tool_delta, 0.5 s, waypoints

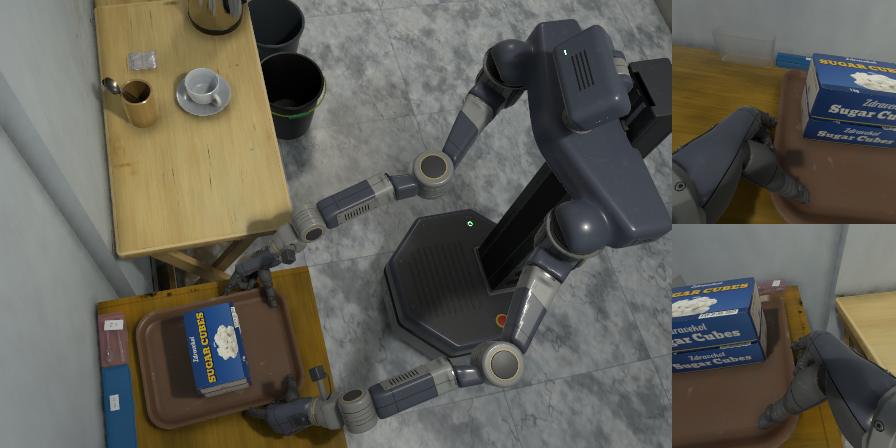R -70 1432 461, -6 76 -65, -99 3 12, 71, tips 16 -11 123, 12 107 123, 6 44 74, -10 41 66, -22 39 59. L -13 1433 245, -37 75 54, 80 -3 59, 69, tips 17 10 124, 12 -105 123, 6 -44 74, -10 -41 64, -21 -39 59. Camera 1487, 8 90 42, 100 -9 0

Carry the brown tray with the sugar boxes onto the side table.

R504508463501499498501t499498499i504499501m500500500r500500500l500500500 L505494462499499501504t496505498i503499501m500500501r500501502l500500500
